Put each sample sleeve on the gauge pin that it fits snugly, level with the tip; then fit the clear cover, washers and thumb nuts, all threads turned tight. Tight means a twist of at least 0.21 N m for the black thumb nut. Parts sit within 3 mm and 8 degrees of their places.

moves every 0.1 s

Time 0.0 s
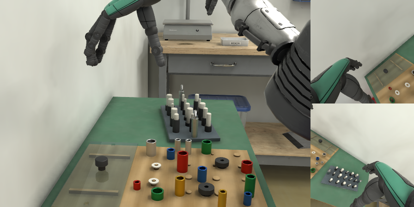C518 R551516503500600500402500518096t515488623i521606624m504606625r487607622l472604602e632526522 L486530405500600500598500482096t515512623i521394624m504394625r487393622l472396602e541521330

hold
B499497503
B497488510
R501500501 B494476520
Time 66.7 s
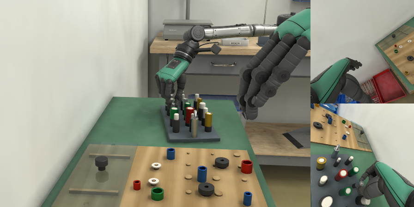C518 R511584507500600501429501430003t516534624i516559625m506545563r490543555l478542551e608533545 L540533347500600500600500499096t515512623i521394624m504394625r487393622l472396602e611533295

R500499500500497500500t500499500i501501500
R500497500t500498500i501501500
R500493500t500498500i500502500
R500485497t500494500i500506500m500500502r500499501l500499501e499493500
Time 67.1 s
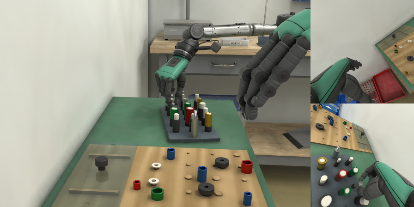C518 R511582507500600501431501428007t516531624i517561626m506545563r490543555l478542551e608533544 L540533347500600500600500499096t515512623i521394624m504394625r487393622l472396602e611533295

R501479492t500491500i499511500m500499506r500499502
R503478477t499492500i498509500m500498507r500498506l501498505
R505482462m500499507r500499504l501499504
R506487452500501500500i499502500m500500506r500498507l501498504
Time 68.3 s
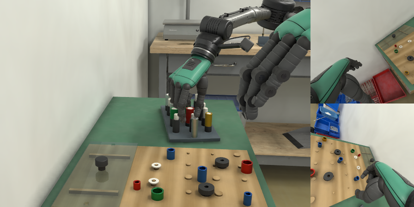C518 R520573448501600502428502430021t515522624i515572626m506543574r490540566l478539559e590519532 L540533347500600500600500499096t515512623i521394624m504394625r487393622l472396602e611533295

R507511446e473486472
R508516448
R507519452500501501500
R506521461
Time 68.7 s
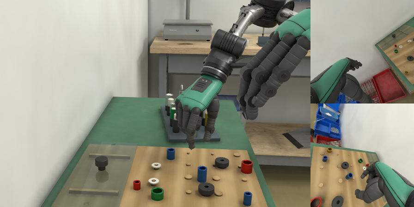C518 R523580426500600502428501431021t515522624i515572626m506543574r490540566l478539559e578515519 L540533347500600500600500499096t515512623i521394624m504394625r487393622l472396602e611533295

R504519470499501500500
R503515481e489500484
R502509489
R501503495
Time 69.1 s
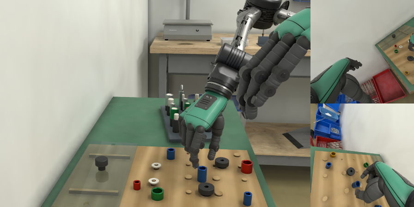C518 R524586418500600501427501432021t515522624i515572626m506543574r490540566l478539559e573515511 L540533347500600500600500499096t515512623i521394624m504394625r487393622l472396602e611533295

hold
R500500500
hold
R500501500t500503500i500496500
R499506501t500505500i500494500
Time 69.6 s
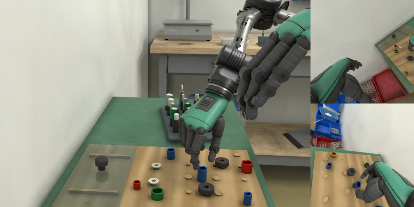C518 R524587418500600501427501432019t515523624i515570626m506543574r490540566l478539559e573515511 L540533347500600500600500499096t515512623i521394624m504394625r487393622l472396602e611533295

R499512501t500505500i500494500
R499512500t500505500i500494500
R500509500t500504500i500494500
Rt500504500i500493500
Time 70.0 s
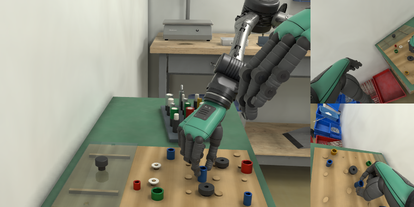C518 R524591418500600501427501432009t515529624i515563626m507543574r490540566l478539559e572517510 L540533347500600500600500499096t515512623i521394624m504394625r487393622l472396602e611533295

R501501500t500504500i501493500
Rt500501499i501497499
R500500500t500507498i501493497m500500499r500500499l501500499
Rt501513496i502488495m500500497r500500497l501500497
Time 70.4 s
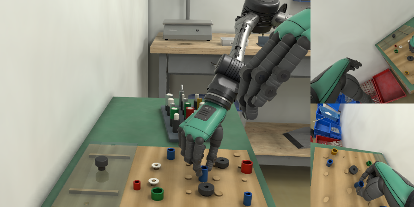C518 R524592418500600501427501432008t515529624i516560625m507543574r490540565l479539559e571518510 L540533347500600500600500499096t515512623i521394624m504394625r487393622l472396602e611533295

Rt501516495i502486495
Rt502515496m500500497r500500497
R500496500m500500497r500500497l501500498
R500493502m500500497l501501498
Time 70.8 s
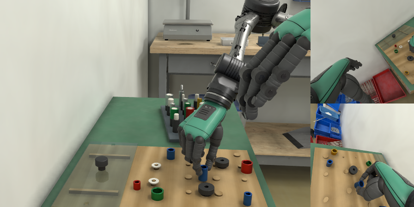C518 R524591418500600501427501432007t515530624i516559625m507543570r490540561l479540556e572518510 L540533347500600500600500499096t515512623i521394624m504394625r487393622l472396602e611533295

R502492512m500500497r500500497l500501498
R505491525m500500497r500501497l500500498
R506489537e523499530
R507486545500501500500m500500497r500501498l500501498e530498534
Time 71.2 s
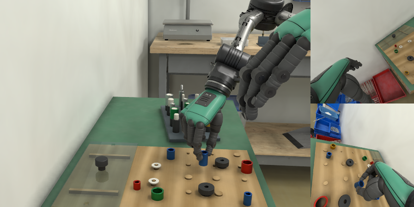C518 R525587430500600501427501432007t515530624i516559625m507544567r490541558l479540553e578517519 L540533347500600500600500499096t515512623i521394624m504394625r487393622l472396602e611533295

R508485549e535503537
R508484550500501500500m500500497r500501498l500501498e538508536
R508484550e539512533
R509486550500501499500e540514529
